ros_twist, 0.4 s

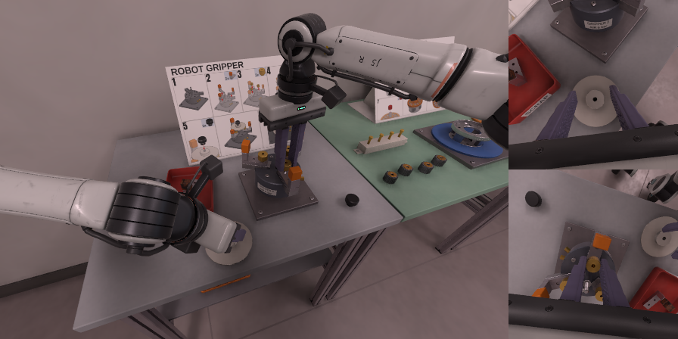R 538 -86 137, 0 0 -100, -43 90 0, 24. L 410 54 59, 45 -23 -86, -46 -89 0, 60. Head -1 43. Camera 153 -2 475, 73 -1 -68, -2 -100 0

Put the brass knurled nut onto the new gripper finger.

right_twist: {linear: {x: 0.000, y: 0.000, z: -0.013}, angular: {x: 0.00, y: 0.00, z: 0.00}}
right_gripper: {position: 0.000}
left_twist: {linear: {x: 0.000, y: 0.000, z: 0.000}, angular: {x: 0.00, y: 0.00, z: 0.00}}
left_gripper: {position: 0.060}
head: {pan: 0.00, tilt: 0.00}
